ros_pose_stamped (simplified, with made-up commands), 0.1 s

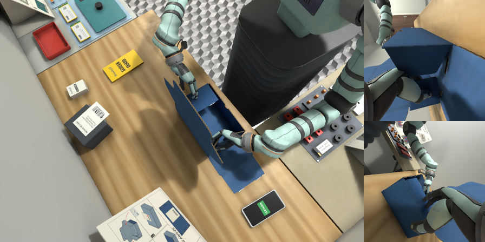R 454 21 80, 20 33 -92, -20 94 29, 50, tips 13 10 104, 18 79 106, 3 67 105. L 468 238 31, 77 2 -64, -15 98 -16, 0, tips 12 -33 104, 17 -43 105, 1 -42 104. Base. Camera 616 354 841, -11 -30 -95, -88 48 -5
right_pose: {position: {x: 0.4543, y: 0.0214, z: 0.0802}, orientation: {x: -0.085, y: 0.977, z: 0.158, w: 0.114}}
right_gripper: {position: 0.0503}
right_thumb: {thumb_x: 0.0128, thumb_y: 0.0104, thumb_z: 0.1043}
right_index: {index_x: 0.0179, index_y: 0.0791, index_z: 0.1056}
right_middle: {middle_x: 0.0030, middle_y: 0.0674, middle_z: 0.1052}
left_pose: {position: {x: 0.4676, y: 0.2382, z: 0.0310}, orientation: {x: -0.103, y: 0.900, z: -0.038, w: 0.422}}
left_gripper: {position: 0.0000}
left_thumb: {thumb_x: 0.0124, thumb_y: -0.0332, thumb_z: 0.1042}
left_index: {index_x: 0.0172, index_y: -0.0432, index_z: 0.1047}
left_middle: {middle_x: 0.0013, middle_y: -0.0423, middle_z: 0.1044}
base: {forward: 0.0000, left: 0.0000, turn_left: 0.000}

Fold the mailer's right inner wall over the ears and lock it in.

right_pose: {position: {x: 0.4541, y: 0.0217, z: 0.0786}, orientation: {x: -0.084, y: 0.978, z: 0.155, w: 0.115}}
right_gripper: {position: 0.0471}
right_thumb: {thumb_x: 0.0128, thumb_y: 0.0106, thumb_z: 0.1043}
right_index: {index_x: 0.0179, index_y: 0.0702, index_z: 0.1055}
right_middle: {middle_x: 0.0032, middle_y: 0.0685, middle_z: 0.1056}
left_pose: {position: {x: 0.4681, y: 0.2373, z: 0.0287}, orientation: {x: -0.100, y: 0.899, z: -0.042, w: 0.425}}
left_thumb: {thumb_x: 0.0180, thumb_y: -0.0666, thumb_z: 0.0851}
left_index: {index_x: 0.0160, index_y: -0.0225, index_z: 0.0928}
left_middle: {middle_x: 0.0038, middle_y: -0.0340, middle_z: 0.0995}
base: {forward: 0.0000, left: 0.0000, turn_left: -0.001}
